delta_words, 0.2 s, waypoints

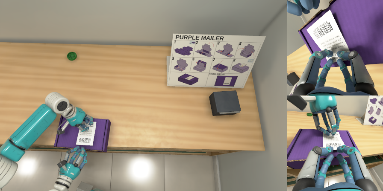R -275 921 71, 26 38 89, 71 55 -44, 17, tips 0 -15 123, 15 0 123, 0 15 123, -15 0 123. L -263 936 189, 31 93 -21, -93 24 -28, 18, tips 0 16 123, 16 0 123, 0 -16 123, -16 0 123. Base. Camera 1845, 1 94 34, 100 -1 0

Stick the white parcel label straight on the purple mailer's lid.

R right 2 down 21 near 18 tipnear 1 ccw 7 open 6t500498500i503500500m500504500r497500500 L left 3 down 10 tipaway 0 open 9t500508503i500500500m500500500r475500506 B500500500
